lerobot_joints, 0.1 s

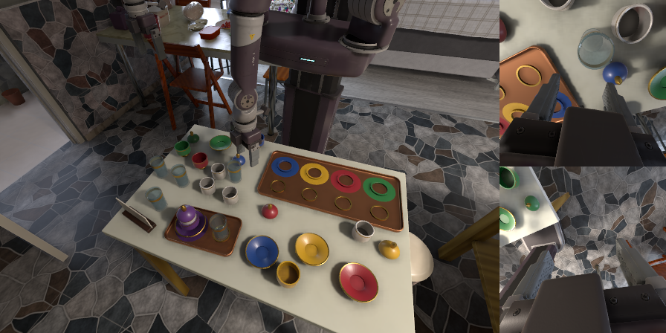R joints 53 14 32 100 0 35 -53, 277 -474 1098, 0 0 -100, 0 -100 0, 94. L joints -33 57 17 99 -1 7 14, 364 -7 892, -1 1 -100, -35 -94 -1, 65. Torso joints 861. Base. Camera 794 314 1433, -54 -40 -74, -56 83 -4
{"right_j1.pos": 52.7, "right_j2.pos": 13.5, "right_j3.pos": 31.6, "right_j4.pos": 100.1, "right_j5.pos": 0.0, "right_j6.pos": 34.8, "right_j7.pos": -52.7, "right_grip.pos": 100, "left_j1.pos": -32.8, "left_j2.pos": 57.0, "left_j3.pos": 17.2, "left_j4.pos": 99.0, "left_j5.pos": -1.5, "left_j6.pos": 7.2, "left_j7.pos": 13.8, "left_grip.pos": 69, "t1.pos": 860.5, "forward.pos": 0.0, "left.pos": 0.0, "turn_left.pos": 0.0}

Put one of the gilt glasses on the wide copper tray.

{"right_j1.pos": 52.6, "right_j2.pos": 13.6, "right_j3.pos": 31.6, "right_j4.pos": 100.0, "right_j5.pos": -0.1, "right_j6.pos": 34.9, "right_j7.pos": -52.6, "right_grip.pos": 100, "left_j1.pos": -32.3, "left_j2.pos": 56.3, "left_j3.pos": 14.2, "left_j4.pos": 96.5, "left_j5.pos": 0.3, "left_j6.pos": 13.3, "left_j7.pos": 5.0, "left_grip.pos": 69, "t1.pos": 860.4, "forward.pos": -0.1, "left.pos": -0.1, "turn_left.pos": 0.0}
